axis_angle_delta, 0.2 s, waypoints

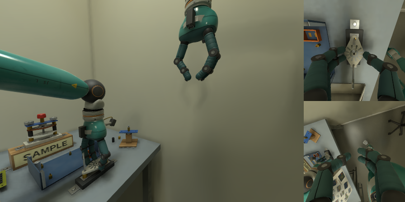R 422 -213 321, 0 1 -100, -86 -51 0, 15, tips 0 -17 145, 12 16 147, -12 16 147. L 549 57 43, 0 1 -100, -75 -66 0, 40, tips 0 29 145, 12 -29 146, -12 -27 147. Base. Camera 196 -27 280, 95 -29 -11, -29 -96 0

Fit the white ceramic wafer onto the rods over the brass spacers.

right position: 0.0 0.0 0.0; gripper: 1.6; thumb: 0.0 0.0 0.0; index: 0.0 0.1 0.0; middle: 0.0 0.0 0.0
left position: 0.0 0.0 0.1; gripper: 2.7; thumb: 0.0 -0.1 0.0; index: 0.0 0.0 0.0; middle: 0.0 0.1 0.0
base: 0.0 0.0 0.0
